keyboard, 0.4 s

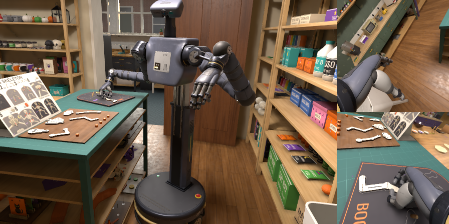R -463 500 1781, 26 93 -26, -79 5 -62, 8, tips 18 30 107, 18 61 108, 6 45 63, -10 41 56, -22 42 51. L 136 256 896, 0 100 0, 64 0 77, 96, tips 15 12 123, 21 -106 124, 4 -106 125, -13 -107 122, -28 -104 102. Base. Camera 1382, 1 32 95, 100 -3 0

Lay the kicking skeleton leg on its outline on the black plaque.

R> a2 r33 s30 i1 q1 j1 z9 thumb 0 -3 0 index 0 6 0 middle 0 -1 9 ring 0 -1 8 little 0 -2 5
